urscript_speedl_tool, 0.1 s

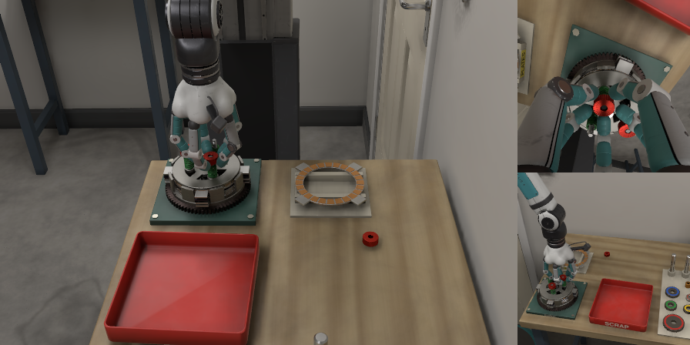R -111 610 879, 0 100 0, -80 0 59, 31, tips 0 -23 146, 22 -7 147, 14 19 146, -13 19 147, -22 -7 147. Base. Camera 1562, -3 59 80, 100 5 0

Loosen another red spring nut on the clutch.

speedl(in_tool([0.001, -0.001, 0.004, 0.00, 0.00, 1.82]), a=5)
rq_move(206)
set_thumb([0.000, 0.000, 0.000])
set_index([0.000, 0.000, 0.000])
set_middle([0.000, 0.000, 0.000])
set_ring([0.005, -0.009, 0.000])
set_little([0.000, 0.000, 0.000])
set_base([0.000, 0.000, 0.00])
